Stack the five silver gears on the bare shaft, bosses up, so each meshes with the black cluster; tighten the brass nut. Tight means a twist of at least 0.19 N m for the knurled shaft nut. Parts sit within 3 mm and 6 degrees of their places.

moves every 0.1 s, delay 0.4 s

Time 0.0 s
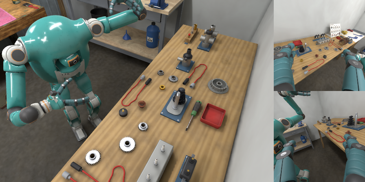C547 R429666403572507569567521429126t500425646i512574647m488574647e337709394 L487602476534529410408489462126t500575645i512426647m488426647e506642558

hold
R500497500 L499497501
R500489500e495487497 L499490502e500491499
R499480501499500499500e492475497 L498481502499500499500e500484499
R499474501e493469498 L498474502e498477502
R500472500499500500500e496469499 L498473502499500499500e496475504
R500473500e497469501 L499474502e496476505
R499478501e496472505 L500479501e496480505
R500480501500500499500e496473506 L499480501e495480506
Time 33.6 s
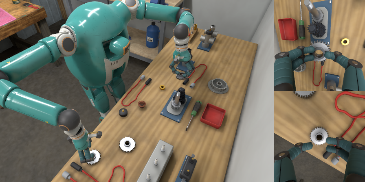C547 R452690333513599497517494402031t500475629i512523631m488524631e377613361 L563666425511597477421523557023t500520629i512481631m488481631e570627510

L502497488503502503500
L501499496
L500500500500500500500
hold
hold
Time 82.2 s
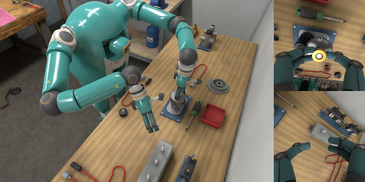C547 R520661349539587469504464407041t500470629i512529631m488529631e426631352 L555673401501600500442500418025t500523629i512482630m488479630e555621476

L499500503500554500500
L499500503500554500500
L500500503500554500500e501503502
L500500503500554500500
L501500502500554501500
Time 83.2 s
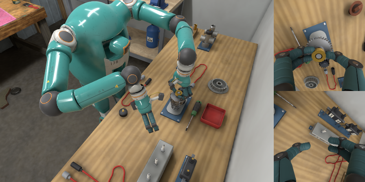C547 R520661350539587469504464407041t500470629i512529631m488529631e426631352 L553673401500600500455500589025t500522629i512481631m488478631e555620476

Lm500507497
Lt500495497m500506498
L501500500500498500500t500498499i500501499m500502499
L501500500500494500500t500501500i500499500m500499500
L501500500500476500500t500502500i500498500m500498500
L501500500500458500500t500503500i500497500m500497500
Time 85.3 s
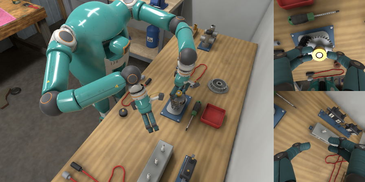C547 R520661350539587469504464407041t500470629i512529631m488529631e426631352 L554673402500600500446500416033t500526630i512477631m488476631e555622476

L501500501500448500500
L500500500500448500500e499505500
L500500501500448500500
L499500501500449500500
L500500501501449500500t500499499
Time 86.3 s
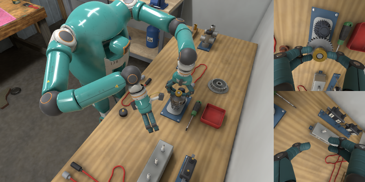C547 R520661350539587469504464407041t500470629i512529631m488529631e426631352 L554673402500600500598500482032t500526629i512476631m488476631e555624476

L499500500500449500500
L500500500500449500500
L500499499500453500500
L500500500500470500500
hold
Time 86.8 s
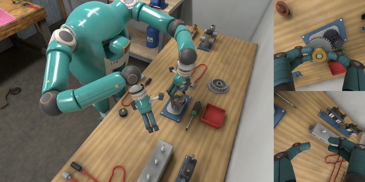C547 R520661350539587469504464407041t500470629i512529631m488529631e426631352 L554673402500600500570500571032t500525629i512476631m488476631e555626476

L500500500
hold
Lt500496501i500504500m500505500
L500500500500501500500i500505500
L500500500500503500500t500498501i500505500m500505500
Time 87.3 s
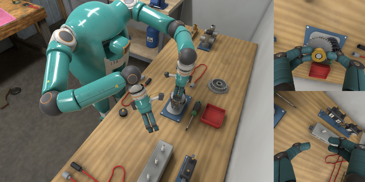C547 R520661350539587469504464407041t500470629i512529631m488529631e426631352 L554673402500600500531500595032t500525629i512476631m488476631e554627476

L500500500500507500500t500502500i500505500m500500499
L500500500500514500500t500499498i500501499m500502498
L500500500500530500500t500495497i500503498m500505497
L500500501500546500500t500491496i500505497m500508497
L500500501500552500500t500491496i500506497
L500500500500554500500t500492497
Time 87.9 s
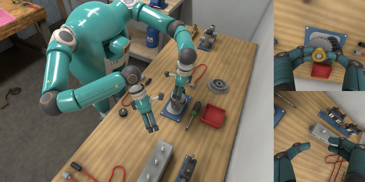C547 R520661349539587469504464407041t500470629i512529631m488529631e426631352 L554673402500600500543500590028t500524630i512481631m488478631e554627476

L500500500500554500500t500494497i500504498m500506498
L500499500500554500500t500493497i500505498
L500500500500555500500t500492497m500507498
L500500500499555500500t500491496i500506498
L499499500499555500500
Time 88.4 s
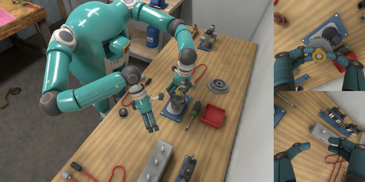C547 R520661350539587469504464407041t500470629i512529631m488529631e426631352 L554673402500600500598500518025t500523629i512482630m488480630e555624476

L499500500500554500500
L499500499500554500500
L498500500500554500500e499501499
L498500500500555500500
L498500500500555500500
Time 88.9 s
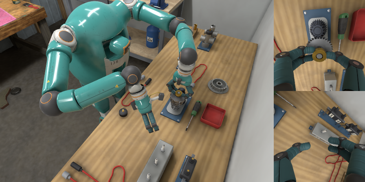C547 R520661349539587469504464407041t500470629i512529631m488529631e426631352 L555673402500600500566500425025t500523629i512482630m488480630e555623476

L498500500500554500500
L498500500500555500500
L498500501500554500500
L498500501500555500500
L498500501500554500500
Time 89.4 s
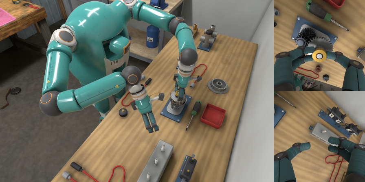C547 R520661349539587469504464407041t500470629i512529631m488529631e426631352 L555673401500600500470500405025t500523629i512482630m488480631e555622476

L498500502500555500500
L498500502500554500500
L498500502500555500500
L499500502500554501500
L499500502500554501500
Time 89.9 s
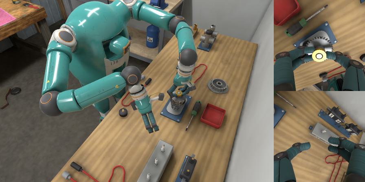C547 R520661349539587469504464407041t500470629i512529631m488529631e426631352 L554673401500600500403501477024t500522629i512482630m488480631e555620476

L499500502500554500500
L500500502500554500500
L500500502500555500500
L500500502500551500500
L500500502500532500500
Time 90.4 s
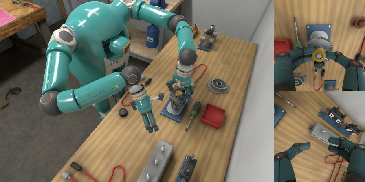C547 R520661349539587469504464407041t500470629i512529631m488529631e426631352 L554673401500600500430500571024t500522629i512481631m488479631e555619476

L500500501500511500500
hold
hold
Lt500496498i500504498m500504498
L500500501500498500500t500501500i500501500m500501500
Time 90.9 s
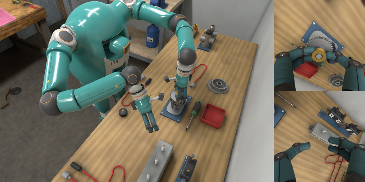C547 R520661349539587469504464407041t500470629i512529631m488529631e426631352 L554673402500600500492500600024t500522629i512482631m488479631e555619476

Lt500502500i500499500m500499500
L500500501500494500500t500503500i500497500m500498500
L500500501500477500500i500497500m500497500
L501500500500459500500t500502500e500505499
L501500499500452500500t500501500
L500501500500450500500
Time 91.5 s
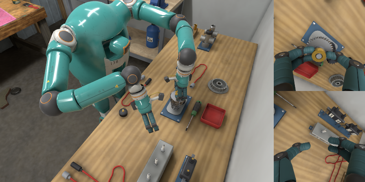C547 R520661349539587469504464407041t500470629i512529631m488529631e426631352 L553673402500600500488500599028t500524629i512480631m488477631e555619476

L500499500500450500500
L500500500500450500500
L500500500500451500500
L500500500500451500500
L501500500500450500500i500500499
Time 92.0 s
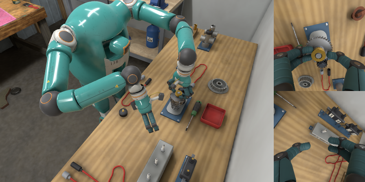C547 R520661350539587469504464407041t500470629i512529631m488529631e426631352 L554673402500600500416500555032t500526629i512477631m488475631e555620476

L501500500500450500500
L500500500500450500500
L500500500500450500500i500499500m500501500
L500500500500451500500t500499500
L500500500500454500500
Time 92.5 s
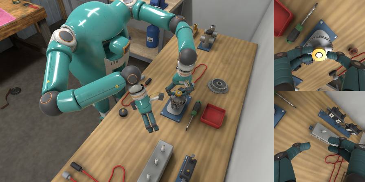C547 R520661350539587469504464407041t500470629i512529631m488529631e426631352 L554673402500600500406500465033t500526629i512477630m488475631e555621476

L500500500500471500500e499504499
hold
L500500500500498500500
hold
hold
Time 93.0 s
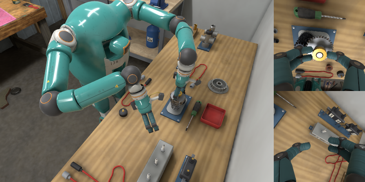C547 R520661350539587469504464407041t500470629i512529631m488529631e426631352 L554673402500600500461500408032t500525629i512477630m488476631e555622476

L500500500501502500500t500496500i500504500m500505499
L500500500500503500500t500495500
L500500500500507500500t500501500i500505500m500505499
L501500501500513500500t500502500i500499500m500505500
L500501500500522500500t500497498i500502499m500502499
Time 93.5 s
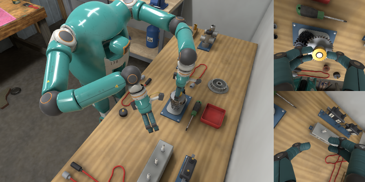C547 R520661350539587469504464407041t500470629i512529631m488529631e426631352 L554673402500600500462500408031t500525629i512477630m488477631e555622476

L500500500500530500500t500492497i500504498m500503498
L500500499500533500500
L500500500500534500500
L500500500500534500500t500493498i500506499m500504499
L500500500500534500500t500493497i500506498m500505498
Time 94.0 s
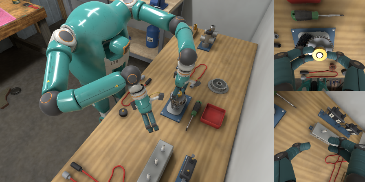C547 R520661350539587469504464407041t500470629i512529631m488529631e426631353 L554673402500600500434500425026t500524629i512479630m488481630e555622476

L500500500500535500500
L500500500500535501500t500493497i500507497m500506498
L500500500500534501500
L499500500499532500500
L499500500499520500500
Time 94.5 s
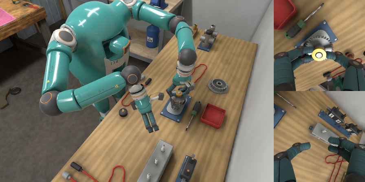C547 R520661350539587469504464407041t500470629i512529631m488529631e426631352 L554674402501600500402501480025t500522629i512480630m488481630e555621476

Lt500492497
Lt500491496i500508497m500507498
hold
Lt500494497i500506498m500505498
Lt500498499i500502499m500502499
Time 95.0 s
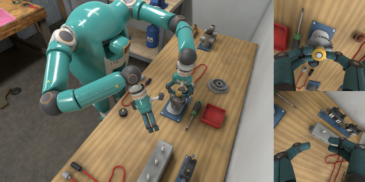C547 R520661350539587469504464407041t500470629i512529631m488529631e426631353 L554674402500600500403500524025t500522629i512480630m488481630e555620477

L499499499t500501500i500499500m500499500
Lt500502500i500499500m500499500
Li500499500m500499500
L500501500
L500502500
L499505500500501498500
L499508500499501496500
L499508500499500497500i500501499m500501499
L499506500
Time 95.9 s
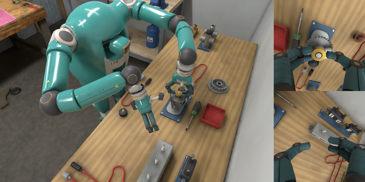C547 R520661350539587469504464407041t500470629i512529631m488529631e426631353 L554674402500600500403500523029t500524629i512477631m488478631e555620476

L499503500
L498502501
L496502501t500500501m500502500
L496502501
L498501501i500501500
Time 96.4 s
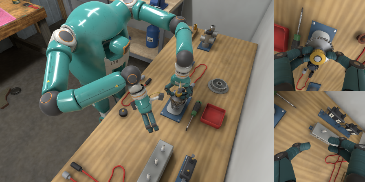C547 R520661350539587469504464407041t500470629i512529631m488529631e426631353 L553676402504600498403504524029t500524629i512478630m488478630e556622477

L500501500
L502501500m500504499
L503501499i500502500
L503501499t500501501
L504501499i500501500
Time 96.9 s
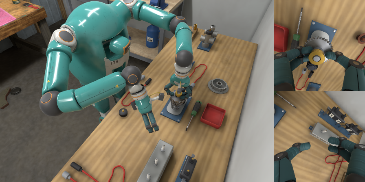C547 R520661350539587469504464407041t500470629i512529631m488529631e426631353 L553676402504600499403504524029t500523629i512477630m488478631e556622477

L504501499
L504501499t500501501i500499500
L501501500m500499500
L499501501
L497501501t500499501
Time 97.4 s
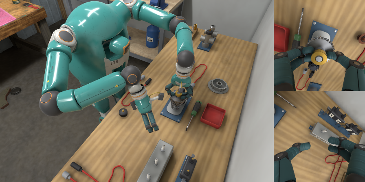C547 R519661350539587469504464407041t500470629i512529631m488529631e426631353 L554676401503600499403504524028t500524629i512479630m488481630e555622477

L497500502
L497500502m500499500
L496500501
L496500501
Lt500501501i500501500
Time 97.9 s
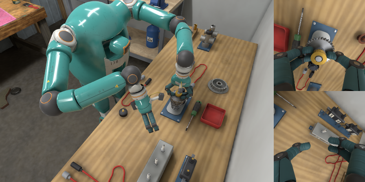C547 R520661350539587469504464407041t500470629i512529631m488529631e426631352 L554676402504600499403504524028t500523629i512478630m488479630e556621477

L498500500i500502500m500502500
L500500499i500503500m500503500
L502500499i500503499
L503500499t500501500i500503499m500504499
L503500499i500503499
L503499499
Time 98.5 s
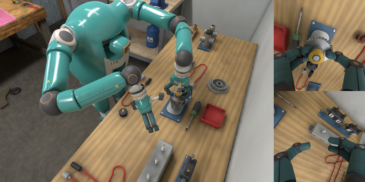C547 R520661350539587469504464407041t500470629i512529631m488529631e426631352 L553676402504600499403504524030t500523630i512476631m488477631e556621477

L502497499i500501500
L500495500t500500499i500499500m500500499
L498494500501500502500t500499499m500499500
L498494500501500504500
hold
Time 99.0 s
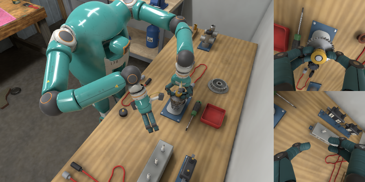C547 R520661350539587469504464407041t500470629i512529631m488529631e426631352 L554676402504600499403504524028t500524630i512479630m488480630e556621477

hold
hold
Lt500494500i500502500
Li500501500
Lt500499500
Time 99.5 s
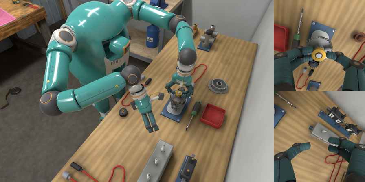C547 R520661350539587469504464407041t500470629i512529631m488529631e426631352 L554674402500600499403500524029t500524629i512478630m488478631e555620476

Lt500496497i500505498m500506498
Lt500490494i500510495m500511495
L500500500t500486492i500513494m500513494
L500499500500502500500i500511495
L500499500500506500500t500486493i500511495m500512495
L500499500500508500500
L500499500500509500500
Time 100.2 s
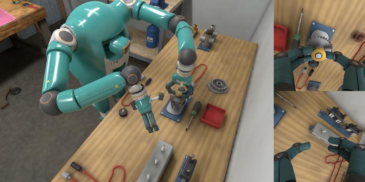C547 R520661350539587469504464407041t500470629i512529631m488529631e426631352 L554674402500600500403500524024t500521629i512480630m488480630e555620476

L500499500500508500500
hold
hold
hold
hold
